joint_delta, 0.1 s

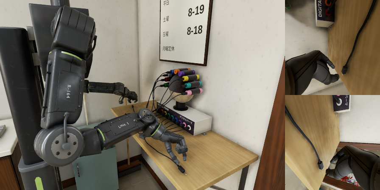R joints -21 22 -12 115 -35 -66 17, 383 -328 44, 0 -68 -73, 100 1 0, 10, tips 13 24 104, 13 56 105, 5 37 62, -8 33 55, -18 33 50. L joints -4 36 -25 106 -21 -59 14, 480 342 44, 21 65 -73, -95 30 0, 10, tips 12 -23 104, 12 -55 105, 6 -36 62, -8 -34 55, -18 -33 50. Torso joints 880. Base. Camera 43 -704 444, 43 86 -29, 89 -45 -2

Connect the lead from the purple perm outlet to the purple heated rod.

R500500500500500500500501t501500500i500500500m500500500l500500500 L499498499496496504503499t500500500i500499500m500500500r500500500l500499499 B500500500
